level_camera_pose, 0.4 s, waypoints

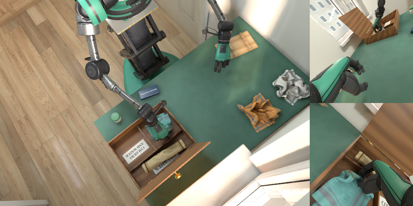R -118 1374 314, -2 100 2, 62 2 -79, 1, tips 17 42 122, 23 58 124, 6 57 124, -10 43 56, -22 42 51. L 189 1300 664, -3 97 -26, 15 26 96, 30, tips 15 -24 124, 23 -69 125, 6 -69 125, -10 -40 66, -22 -40 59. Base. Camera 2203, -11 93 34, 99 12 0
R470844328498600502562502421001t500500500i500500500m500500500r500500500l500500500 L547825416497597474515526596030t500500500i500500500m500500500r500500500l500500500 B500500500

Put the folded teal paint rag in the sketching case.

R470844328498600502562502421023t498485502i501508501m500510501r500498506l501497507 Li500501500
